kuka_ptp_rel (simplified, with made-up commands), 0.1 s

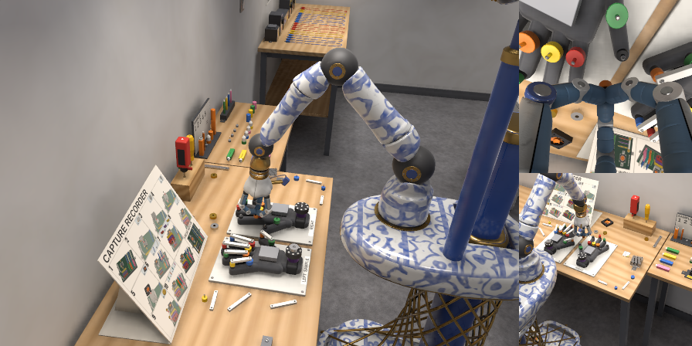R joints 10 38 7 112 -8 29 -84, 499 -33 87, 3 0 -100, 6 100 0, 0, tips 0 -7 131, 6 3 132, -7 4 132. Torso joints 591. Base. Camera 289 1164 1013, 14 -83 -54, -98 -18 3

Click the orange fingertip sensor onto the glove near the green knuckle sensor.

PTP_REL {A1 -0.07, A2 -0.20, A3 0.14, A4 1.32, A5 -0.35, A6 -0.83, A7 -0.28}
GRIP(3.1)
